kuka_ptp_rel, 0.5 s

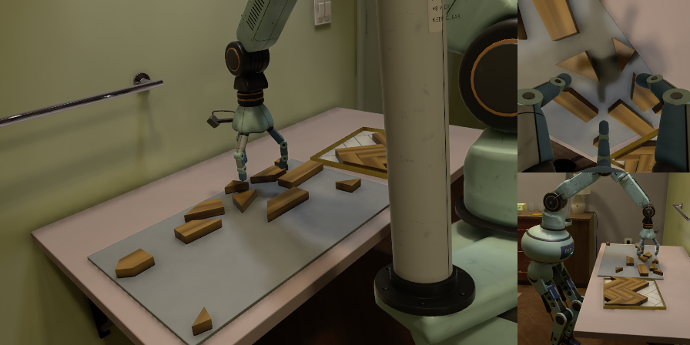R joints -13 43 88 -1 42 66, 527 133 85, -1 2 -100, 61 -79 -2, 104, tips 0 -60 147, 52 30 146, -52 30 146. Torso joints 268. Base. Camera -357 463 478, 86 -32 -40, -39 -92 -9

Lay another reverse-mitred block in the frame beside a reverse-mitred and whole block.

PTP_REL {A1 -11.84, A2 4.03, A3 -3.03, A4 -4.27, A5 -0.76, A6 25.74}
GRIP(104.6)
